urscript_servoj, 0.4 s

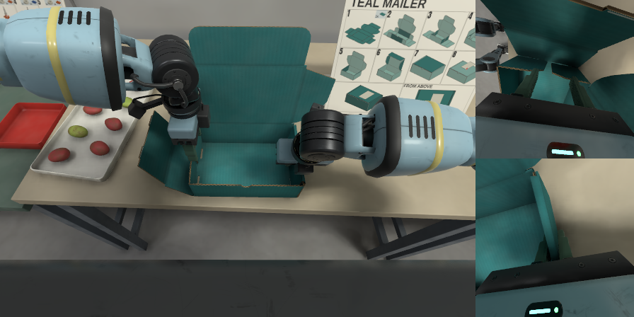R joints 102 37 -96 115 51 -79 86, 489 -140 807, 35 -1 -94, -4 -100 0, 14. L joints 125 26 -110 99 -87 72 -19, 501 102 868, 3 0 -100, 100 -2 3, 61. Torso joints 404. Base. Camera 184 0 1295, 54 0 -84, 0 -100 0
servoj([1.7740, 0.6543, -1.6841, 2.0121, 0.8982, -1.3738, 1.4937]) # right
rq_move(223) # right
servoj([2.1750, 0.4463, -1.9233, 1.7314, -1.5202, 1.2579, -0.3310]) # left
rq_move(112) # left
set_torso([0.404])
set_base([0.000, 0.000, 0.0000])

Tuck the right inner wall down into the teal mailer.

servoj([1.7738, 0.6526, -1.6832, 2.0106, 0.8983, -1.3735, 1.4920]) # right
rq_move(243) # right
servoj([2.1712, 0.4456, -1.9249, 1.7299, -1.5192, 1.2570, -0.3341]) # left
rq_move(113) # left
set_base([0.000, 0.000, -0.0006])
